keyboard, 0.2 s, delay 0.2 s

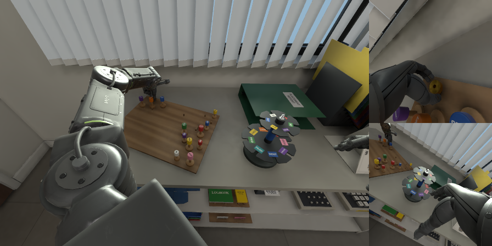R 379 308 175, -18 98 1, 8 1 100, 81, tips 13 -10 103, 18 89 104, 3 90 105, -11 90 102, -24 88 86. L -182 521 737, 0 100 0, 44 0 -90, 39, tips 13 -13 104, 20 -65 106, 5 -64 105, -8 -34 55, -18 -33 50. Base. Head 49 45. Camera 555, 0 71 71, 100 0 0

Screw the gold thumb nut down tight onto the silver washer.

L> d1 x14 thumb 0 -2 0 index 0 5 0 middle 0 3 0
